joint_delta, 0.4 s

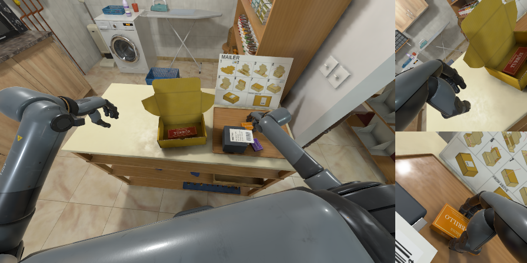R joints -8 44 -6 105 28 -54 24, 518 -422 862, 1 1 -100, 99 -12 1, 52, tips 16 11 124, 26 79 125, 6 80 124, -16 80 121. L joints 8 48 -2 133 51 -81 13, 516 249 1084, 8 -3 -100, -90 42 -9, 26, tips 16 -25 124, 25 -68 125, 6 -68 124, -15 -69 121. Torso joints 734. Base. Head -12 55. Camera 120 -15 1478, 56 -12 -82, -21 -98 0

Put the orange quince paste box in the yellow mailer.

R495517520539516468507486t503541489i498476495m500486497r500495499 L498500502501501500499501t500500500i500500500m500500500r500500500 B500500500 E499499
